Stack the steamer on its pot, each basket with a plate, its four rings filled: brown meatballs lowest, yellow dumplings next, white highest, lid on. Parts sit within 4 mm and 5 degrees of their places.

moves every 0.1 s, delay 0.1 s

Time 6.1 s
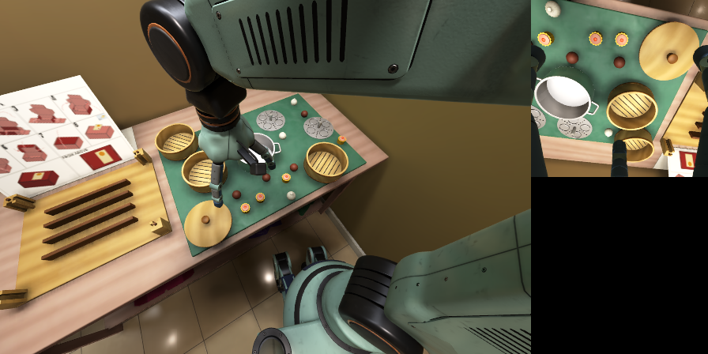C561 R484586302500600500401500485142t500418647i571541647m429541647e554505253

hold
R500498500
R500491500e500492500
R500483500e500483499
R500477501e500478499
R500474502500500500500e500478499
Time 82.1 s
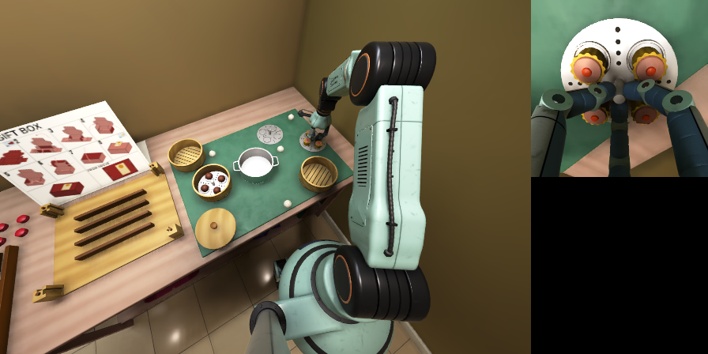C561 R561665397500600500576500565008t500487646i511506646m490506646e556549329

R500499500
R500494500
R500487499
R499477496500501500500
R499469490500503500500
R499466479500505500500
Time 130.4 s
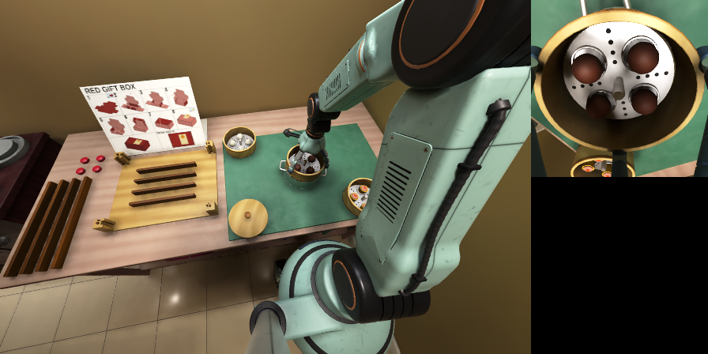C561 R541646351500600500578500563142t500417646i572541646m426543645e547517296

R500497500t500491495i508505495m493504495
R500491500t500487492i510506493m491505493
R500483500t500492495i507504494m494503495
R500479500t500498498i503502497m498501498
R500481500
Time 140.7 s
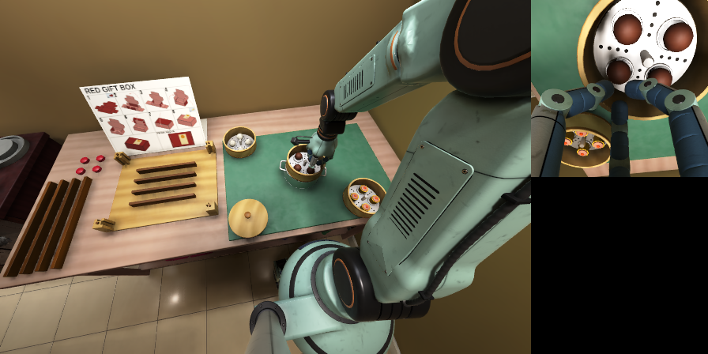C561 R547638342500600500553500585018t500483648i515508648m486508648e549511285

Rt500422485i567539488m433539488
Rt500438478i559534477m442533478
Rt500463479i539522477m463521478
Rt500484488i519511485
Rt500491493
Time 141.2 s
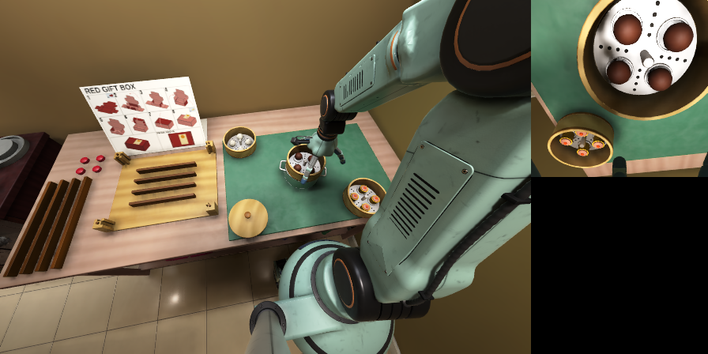C561 R547638342500600500553500585142t500398634i593554631m407554631e549511285

hold
Rt500498497
hold
R504499498t500512509i489493508m511494508
R510498495t500512510
R521497491t500511509i489494508m510494507
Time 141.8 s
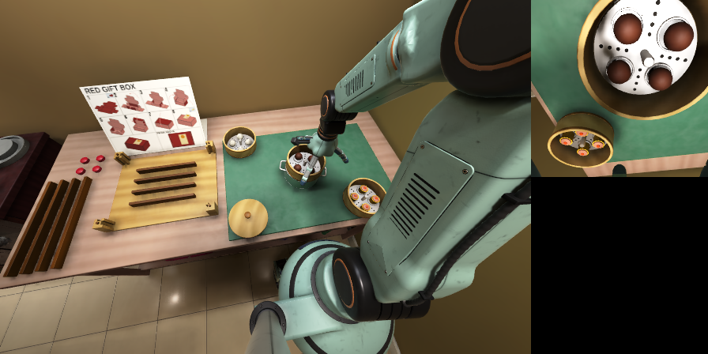C561 R548638342500600500553500585142t500397632i590552633m410552633e550511284

R532496486i497498502m507496505
R541498482t500505504i495498504m505497504
R545501479t500502501i496498503m505497503
R545505479t500509504i487493507m513493506
R546509479t500503501i497498502m504498502
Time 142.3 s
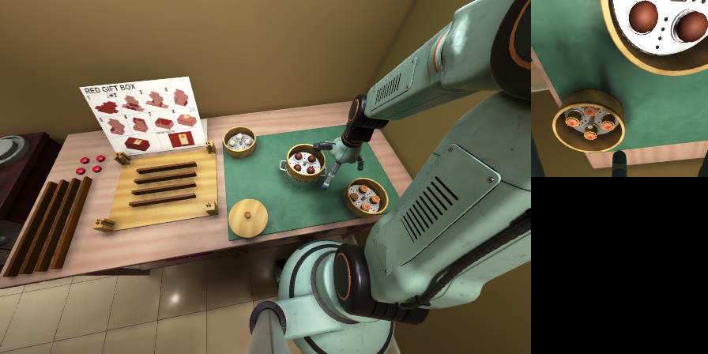C561 R565637334499600500553500585142t500406639i582547639m419547640e555509279

R545513480t500507503i492496504m508496504
R544516480t500497499i505503497m494503497
R542519481500500499500
R539521482i506503497
R532519486
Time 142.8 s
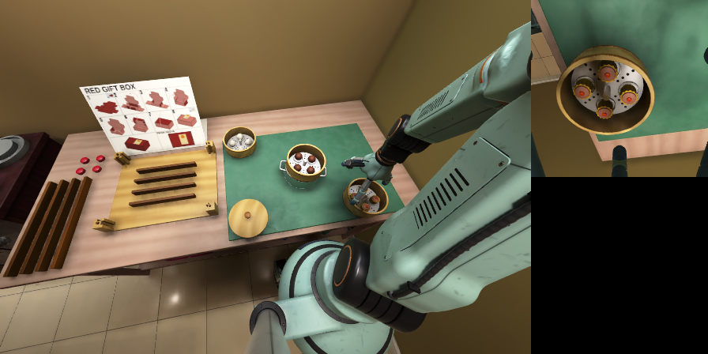C561 R591646322499600500553500585142t500408640i579546641m422545641e567511282

R523514490
R513509494
R505504498
R501501500
hold
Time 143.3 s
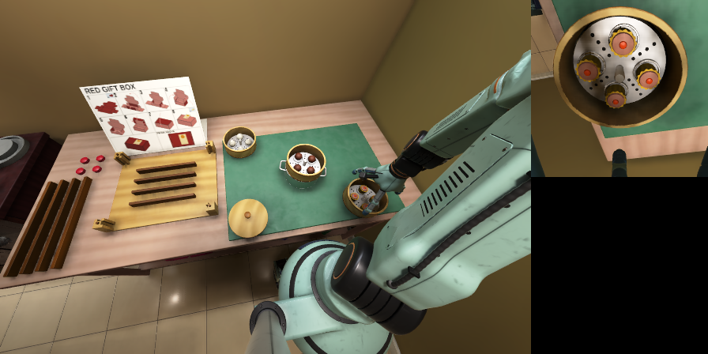C561 R600651318500600500553500585142t500407640i581547640m420546640e572513285

hold
R500504500t500506504i496497503m502499502
R500509500
R500513500i496498503m502499502
R500515500t500503502i496498503m503498503
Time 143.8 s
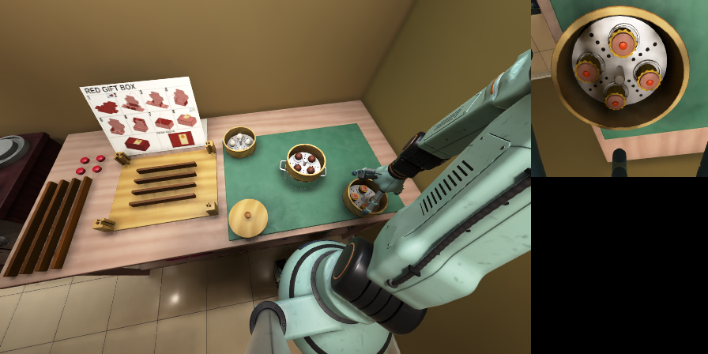C561 R600654318500600500553500585142t500412643i578544642m421545641e574515287

R500513500i496498503m504498503
R500511500t500502501i496498503m504498503
R500508500t500503501i495497502m505497503
R500507500t500503502i494497502m505497503
R500504500i499500501m505497502
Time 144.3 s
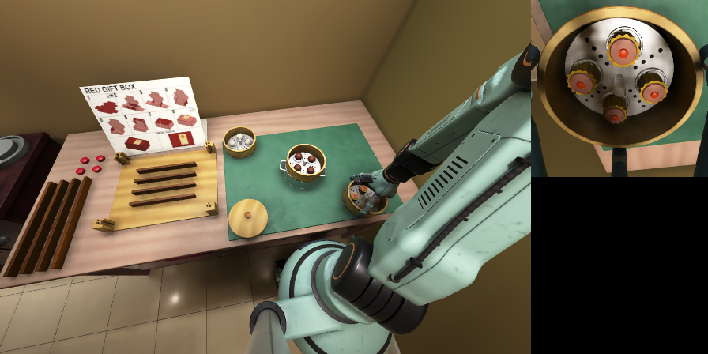C561 R600660318500600500553500585142t500416645i573542645m426543645e577518291

Rt500501500i502501499m501500500
Rt500509503i488493505m514492505
Rt500520505i472483507m527484507
R500499500t500528506i461477507m538478507
R500493500
R499485501500501500500
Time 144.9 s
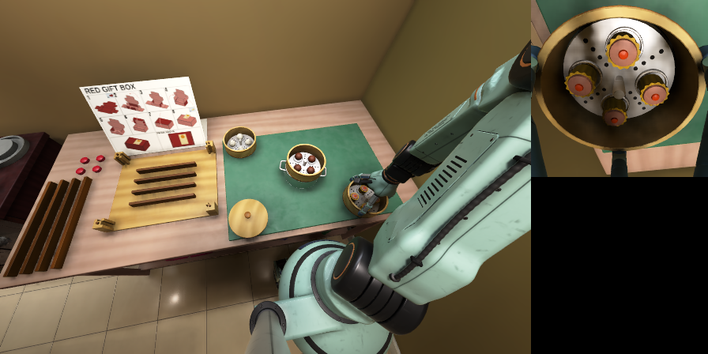C561 R600660318500600500553500585142t500419647i571541646m431540647e577518292

R495473503500504500500i464479506
R489462506500508500500
R481457510500511500500
R474457514500514500500
R467459518500516500500
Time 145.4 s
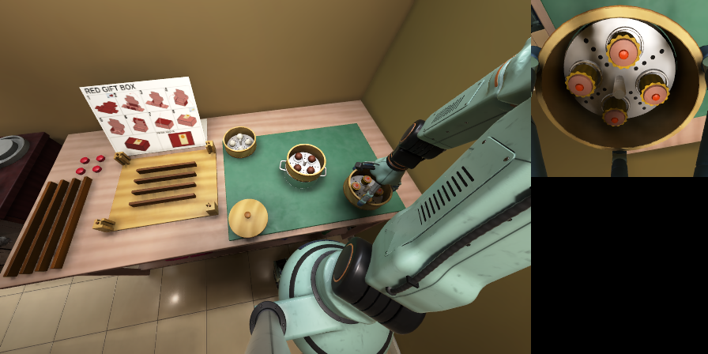C561 R592640323500600500566500575142t500419647i571541646m431540647e564509277

R463463520500517500500
R460469523500518501500
R458475524500518501500
R455480525500518501500
R452486526500517501500
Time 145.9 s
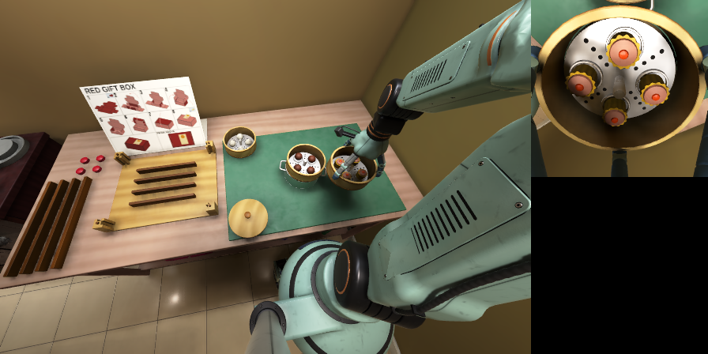C561 R573625333501600500585499552142t500419647i571541646m431540647e555506270

R451494527500517501500
R451501527501516501500
R456506525501514501500
R462510521500512501500
R473510515500508501500t501526505i464478506m536480506
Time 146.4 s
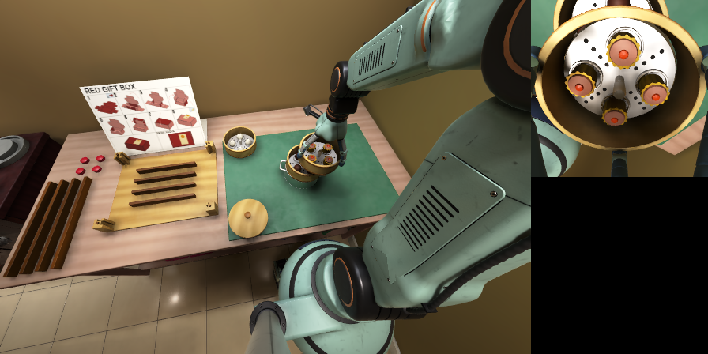C561 R546625348501600500597499523142t500419647i571541646m431540647e549509280

R483507509
R492503505501501501500
R497501501
hold
hold
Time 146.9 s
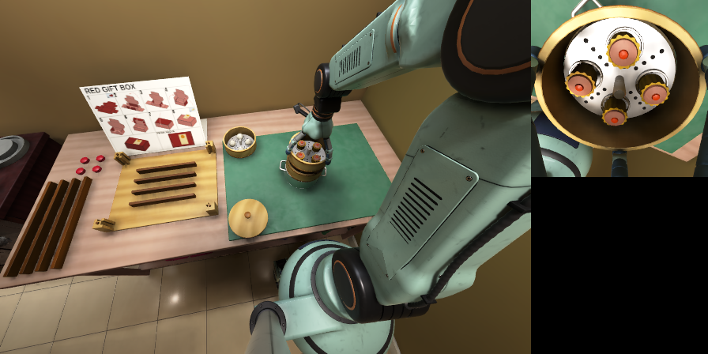C561 R541627350500600500598500520142t500419646i571540646m431540647e548510283

R501505500
R501510499
R500511499
R500509500
R500505500
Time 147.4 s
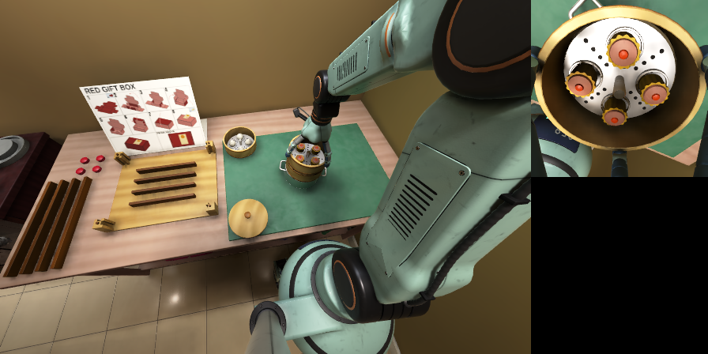C561 R541632350500600500598500520142t500419646i571540646m431540647e548511286

R500501500
Rt501526505i463477506m536481506
Rt501526505
R500500500t501519505i472483507m527485506
R500501500t500506502i491495504m509495503
Rt500499500i501501500m499500500
Rt500497499i502501499m497501499
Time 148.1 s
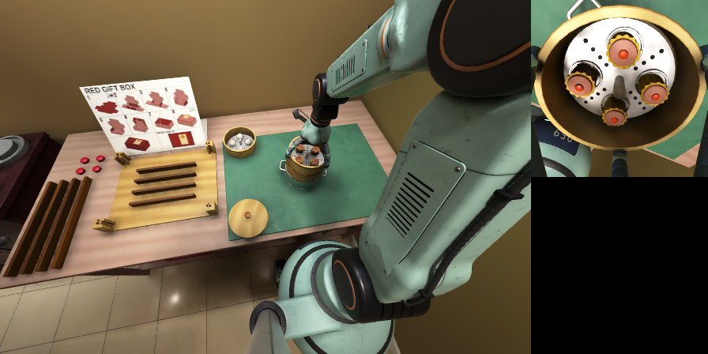C561 R541632350500600500598500520142t500417646i573542645m429541646e548512286

Rt500496498i503502498m496502498
R500494500t500487493i508505494m490506493
R499485500t500490493i509506493m490506493
R494474503t500494496i505503496m494503496
R486468508i501501499
R472473516t500501501
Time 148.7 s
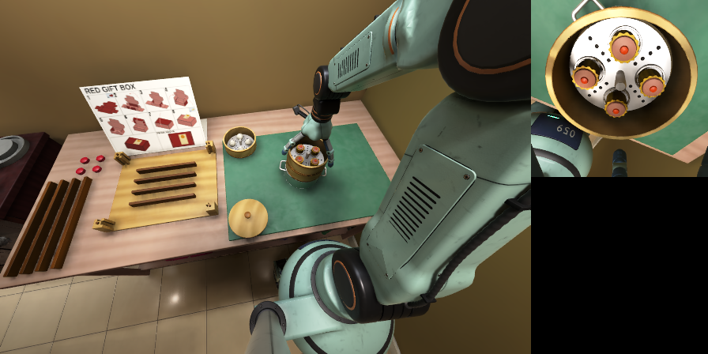C561 R540626351500600501598500520142t500406639i581547639m419547640e548510283

R459483523499501500500
R453494527
R452502527
R454509525
R454514525
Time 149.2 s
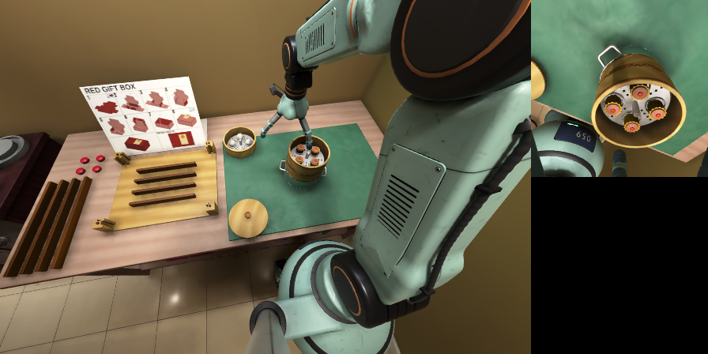C561 R519618362500600499598500519142t500407640i581547640m419546640e541514290

R455518525
R457522525
R459526524501501501500
R460529523
R462531522
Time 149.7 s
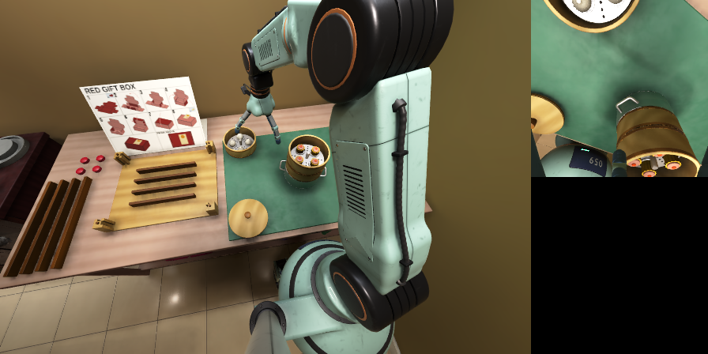C561 R495629376500600499598500518142t500407640i581547640m419546640e527527306

R463533521
R465534520
R468533518
R477526514
R485519509
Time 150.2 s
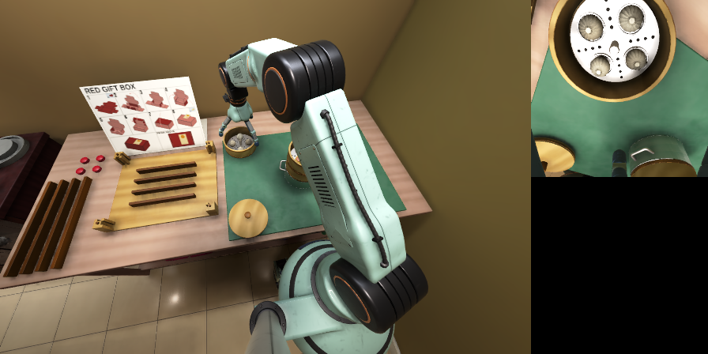C561 R474647388500600499598500518142t500407640i581547640m419546640e513551320

R493509505
hold
hold
hold
hold
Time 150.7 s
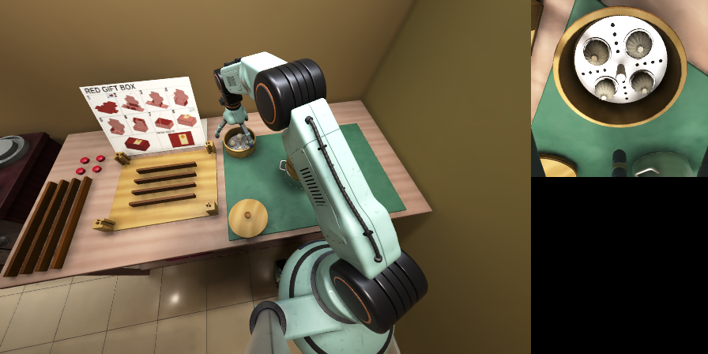C561 R471651390500600500598500518142t500407640i581547640m419546640e512554321

R500504500t500505503i496498503m505498503
R500509500
R500513500t500505503i496498503m504498503
R500515500t500503502i496498503m503498503
R500514500t500502502i496497503m503498503
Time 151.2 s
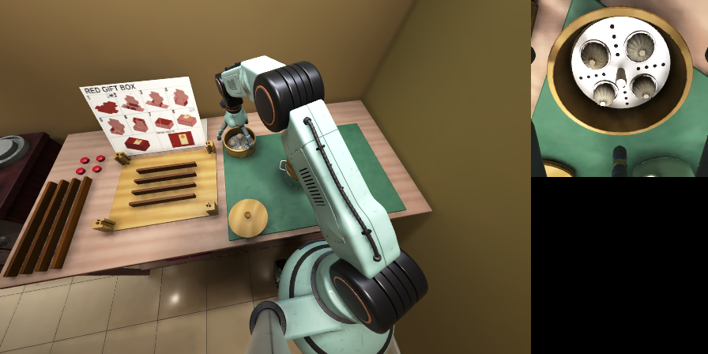C561 R471655389500600500598500518142t500412643i577545643m424545643e511555322

R500511500t500503502i496497503m505497503
R501509500t500504502i495497503m507496503
R501507500t500504502i495497502m506496502
R500504500t500503501i499500500m502499500
Rt500503501i493496503m507496503
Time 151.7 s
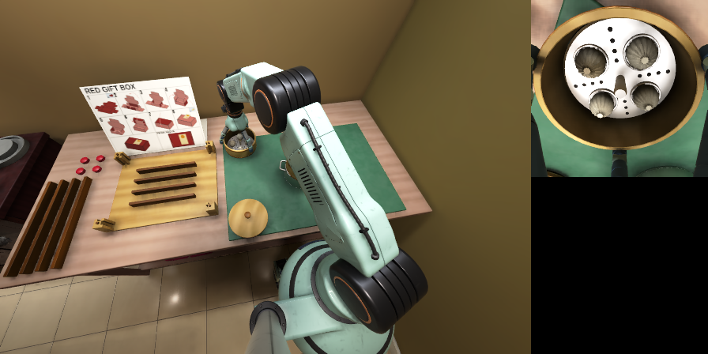C561 R471660390500600500598500518142t500416646i573542646m429541646e511558323

Rt500514504i479488507m521488507
Rt500524506i465480508m535479507
R500500500t500527506i462478507m538478506
R500495500
R500486500
R501472499500499500500i463480506
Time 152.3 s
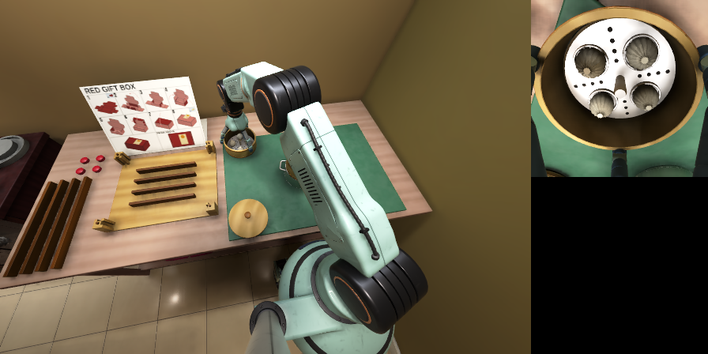C561 R471659389500600500598500518142t500418646i570540647m431540647e511557323

R505461497500497500500
R511453494500495500500
R517450491500494500500
R523451488500493500500
R528455484500492500500
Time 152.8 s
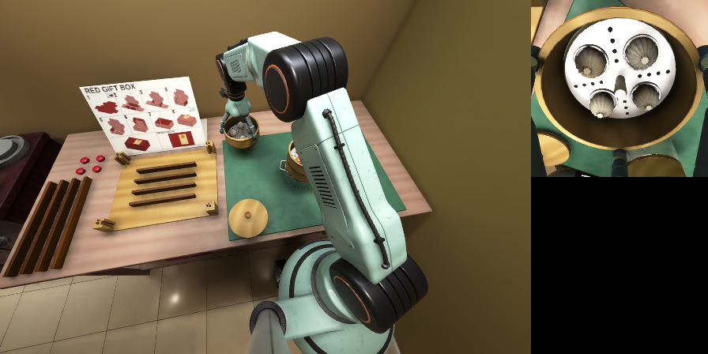C561 R478634386499600500596501527142t500418646i570540647m431540647e518540314

R532460482500492499500
R536463480500492499500
R539469478499492500500
R543473477499492500500
R545478476499492499500
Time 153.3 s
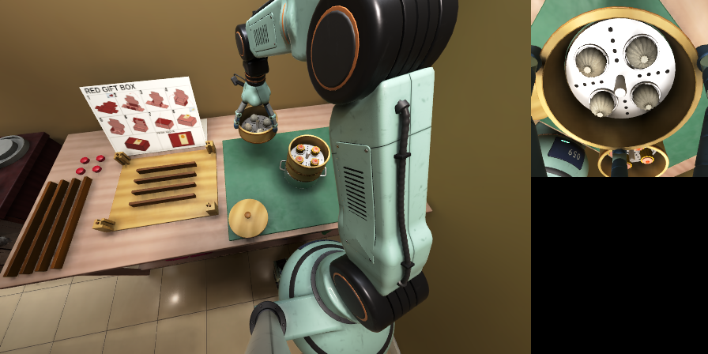C561 R498616374499600501591501542142t500418646i570539647m431540647e531522300

R545482475500492499500
R546487474500492499500
R548491473499492499500
R547497474499493500500
R547501475499493500500i463482506m538478505
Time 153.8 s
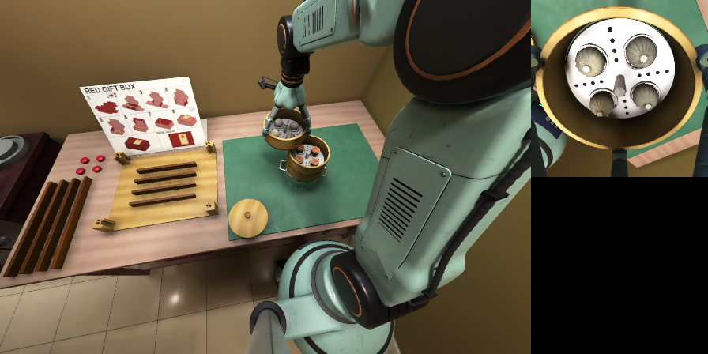C561 R521610362500600501584500554142t500418646i570539647m431540647e541512287

R543504477500494499500
R536506480500496499500
R526506485499497499500
R516504491
R508502496
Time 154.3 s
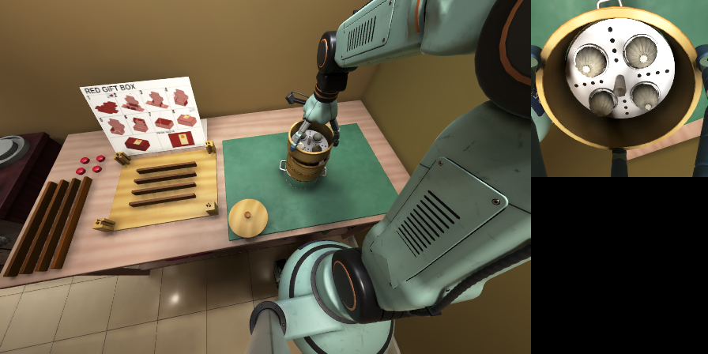C561 R541613351500600500579500561142t500418646i570539647m431540647e548508276

R503500499500500500500
Ri463483506
hold
R499500500
R498503501
R497507501
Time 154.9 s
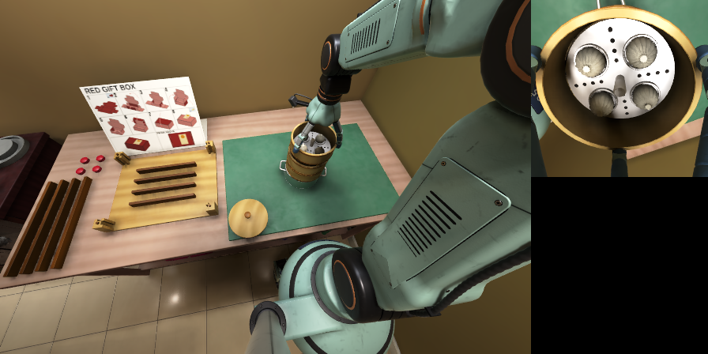C561 R541614351500600500579500561142t500418646i570539647m431540647e549508276

R498509500
R500509500
hold
R500500500
hold
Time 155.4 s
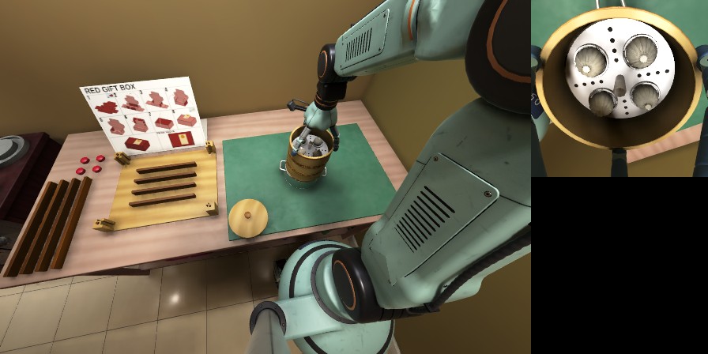C561 R541618351499600500579500561142t500418646i570539647m431540647e548508278

hold
R500499500500499499500i463484506m538477505
hold
R501499500
hold
hold
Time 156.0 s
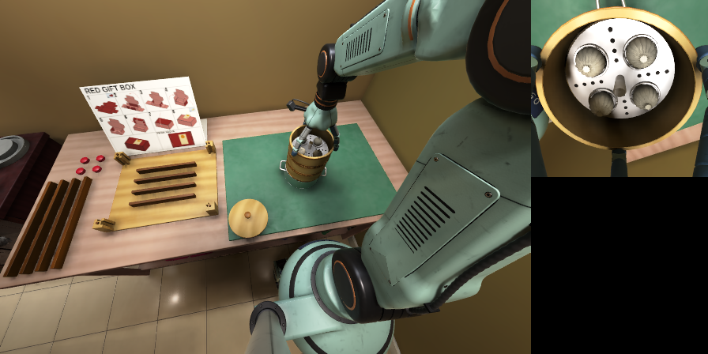C561 R541618351500600500579500562142t500418646i570540647m431539647e548508278

R500500500
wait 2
R500502500t500519505i472488506m529483506
Rt500506502i491496503m510494503
Rt500499500i501500500m499500500
Rt500497499i503502499m498502499
R500495499t500496498i504502498m496502498
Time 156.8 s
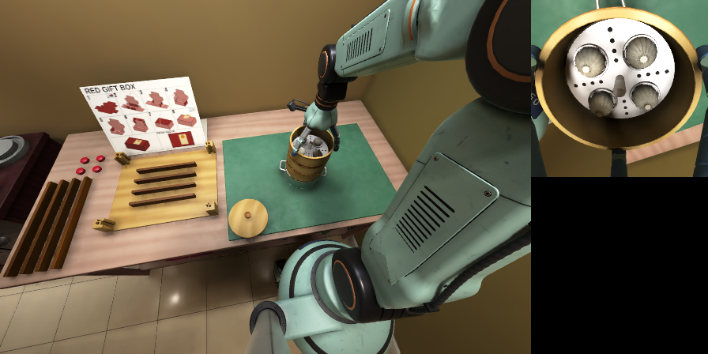C561 R541618351499600500579501562142t500416646i572540646m428540646e548508278

R499486499t500488493i509506493m490506493
R495476496t500491494
R489473490t500495497i506504496m494504496
R478482480
R468496471
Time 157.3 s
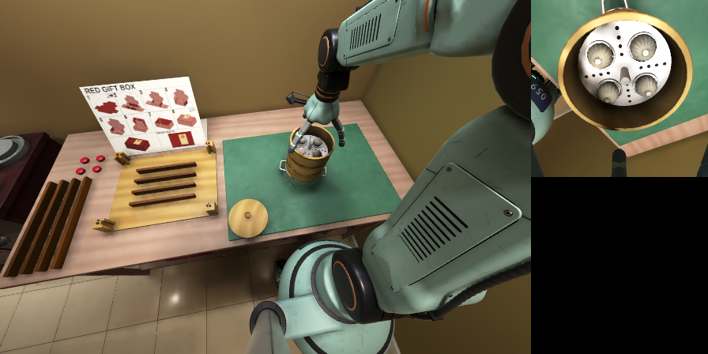C561 R537608347500600500579500562142t500406640i581546640m419546640e548506269

R463508467t500501500i499500500
R463516467
R466521469
R467525470
R468528471
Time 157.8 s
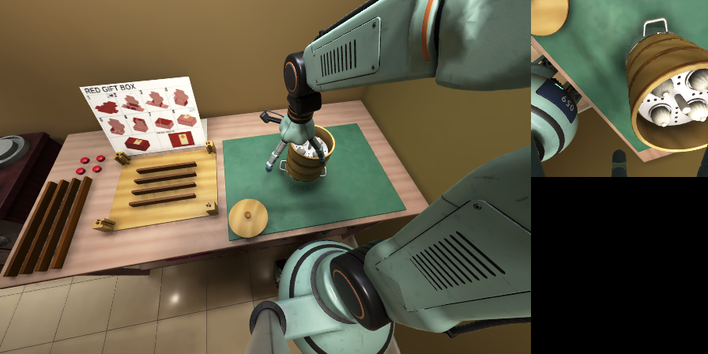C561 R518615330501600500579499562142t500407640i580546640m419546640e546505264

R469531471
R470533473
R471535474
R472536475
R473537475
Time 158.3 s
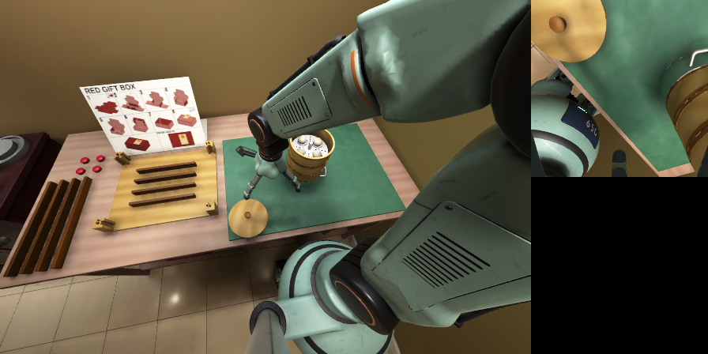C561 R501633315501600500579499562142t500407640i580546640m419546640e538507271

R474538477
R475540477
R477539479
R479536481
R485527486
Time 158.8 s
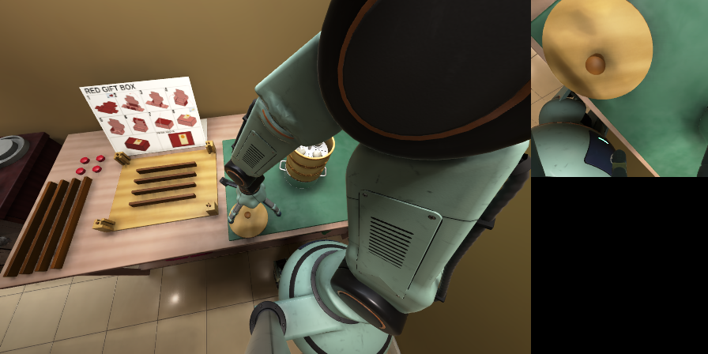C561 R488653303501600500579499562142t500407640i580546640m419546640e519515280

R490518490
R495509495
R499503499
hold
hold
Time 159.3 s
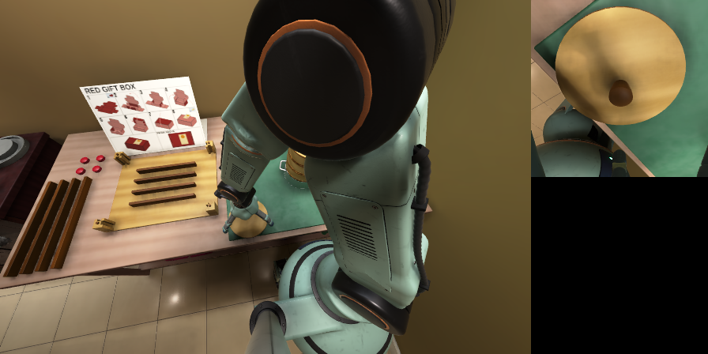C561 R484660300500600500579500562142t500407640i580546640m419546640e514518282

R500504500t500504503i496498503m506497504
R500509500
R500513501t500504503m506497504
R500515501t500504502i496498503m505497503
R500513500t500504502i496498503m505497503
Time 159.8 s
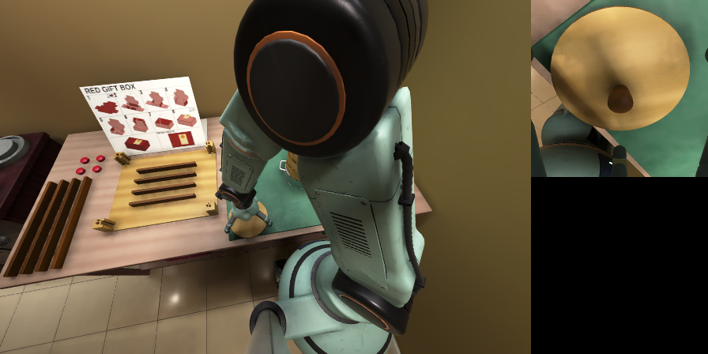C561 R484665300500600500579500562142t500411643i577545643m425543644e510522285

R500510500i496497503m504497502
R500508500t500503502i495497503m504498502
R500507500t500503502i495497502m503498501
R500504500t500504502i495497501m505497501
Rt500505501i500499500m501500500
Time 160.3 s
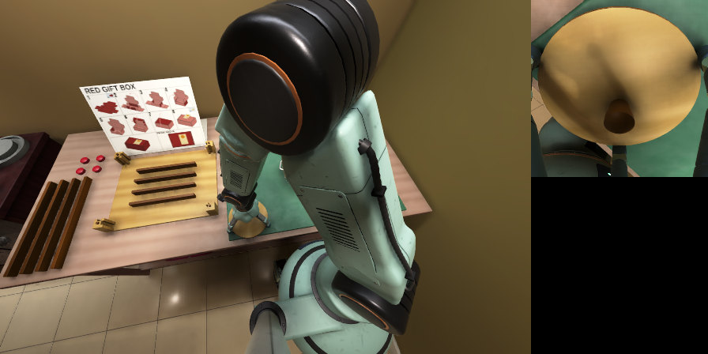C561 R484670300500600500579500562142t500416646i571541646m430540646e507524287

Rt500506502i493496503m508496503
Rt500512504i484491506m517491506
R500499500t500517505i475485507m525485506
R500494500
R500486500i477487506m523486505
R500473500
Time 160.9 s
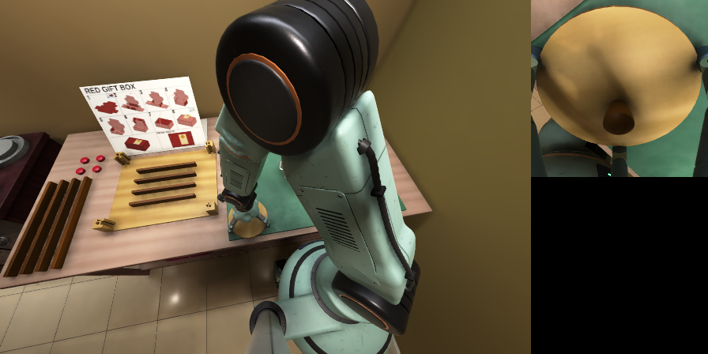C561 R484668300500600500579500562142t500418646i570540647m432539647e509522285

R500462500m522487505
R503454502
R506449505500500500500
R510449510
R515450514
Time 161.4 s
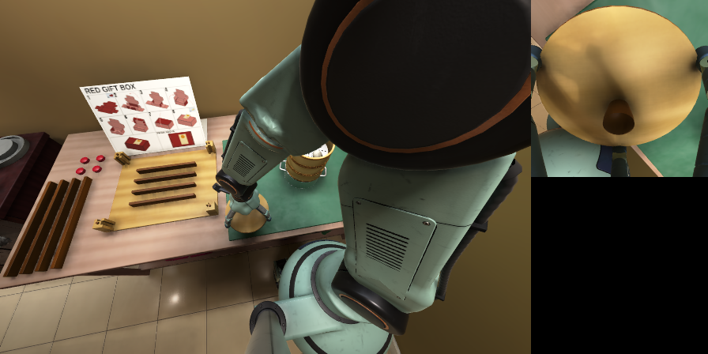C561 R486645301500600500579500562142t500418646i570540647m432539647e529509272

R519453518
R523456521
R526460524
R528463526
R531467529
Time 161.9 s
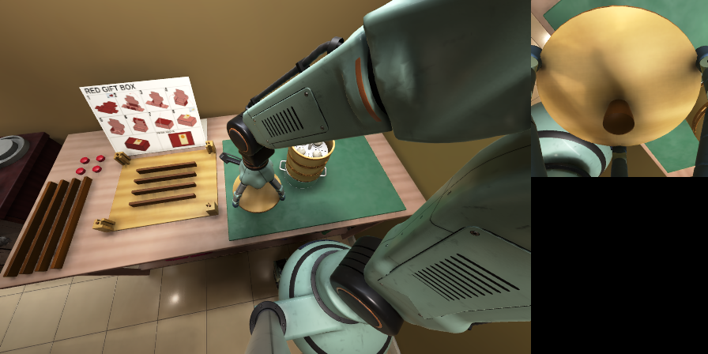C561 R498620312499600500579501562142t500418646i570540647m432539647e546504260

R534470531
R535475532
R537478534
R539483535
R539488536
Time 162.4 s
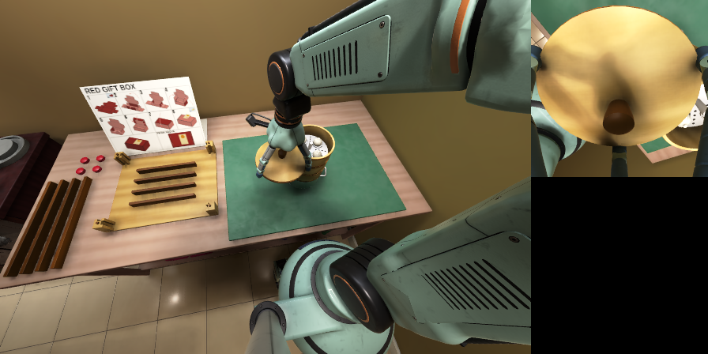C561 R517605329499600500578501562142t500418646i570540647m432539647e549504258

R540494536
R540501536
R536507532
R530512527
R520515519
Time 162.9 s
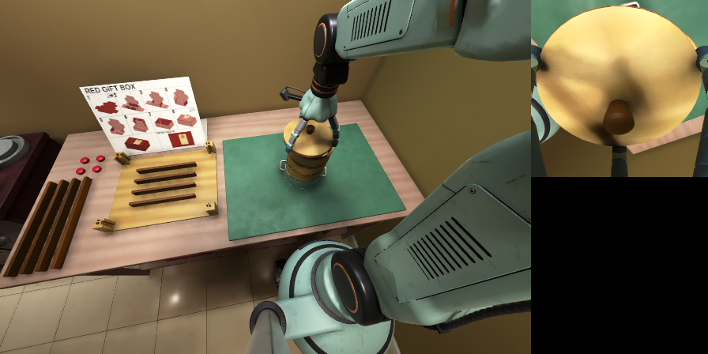C561 R537605346499600500579501562142t500418646i570540647m432539647e549506270

R511514511
R505508504
hold
hold
hold
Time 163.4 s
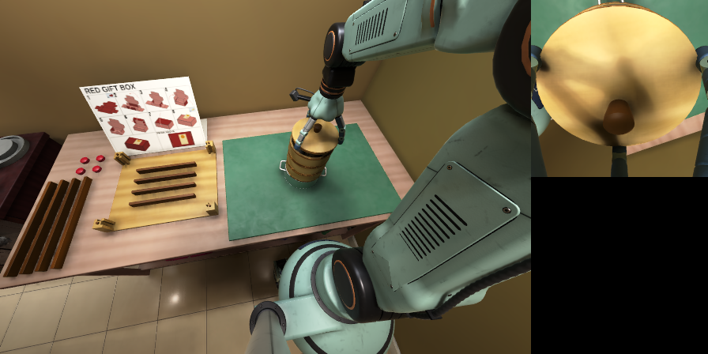C561 R542609351500600500579500562142t500418646i570540647m432539647e549507274

R500506500
R500511500
R500512500
R500510500
R500505499
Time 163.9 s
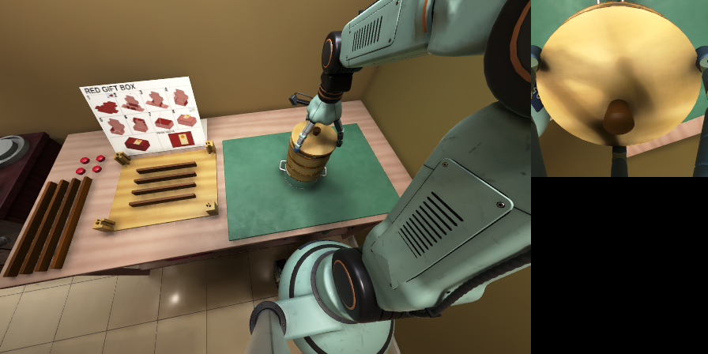C561 R542613351500600500579500562142t500418646i570540647m432539647e549508276

hold
hold
Rt501517504i477486506
R500500500t501512504i483490506m517491505
R500501500t500504501i494497502m505497502
Rt500499500i501501500m499500500
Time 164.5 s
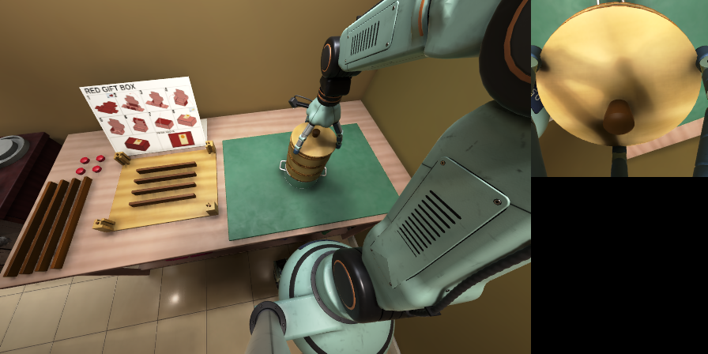C561 R542614350500600500579500562142t500418646i570540647m432539647e549508276

R500501500t500497499i503502499m497501500
R500499500t500495497i504502497m496502498
R500494500t500487493i510505493m489506493
R500487500t500491494i508504494m491506493
R500476500t500496497
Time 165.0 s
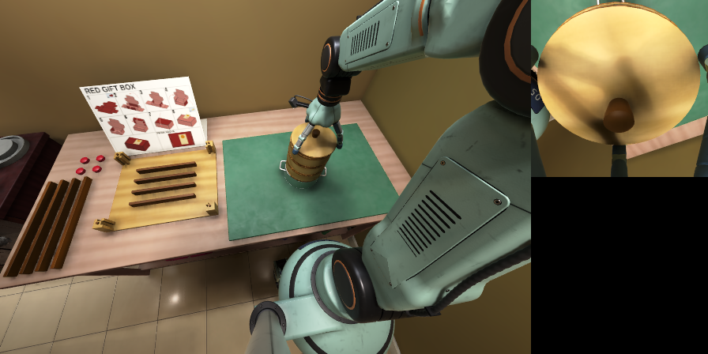C561 R542613350500600500579500562142t500408641i577544643m424543643e549507275

R500466500
R500459500
R500458500
R500466500
R500478500
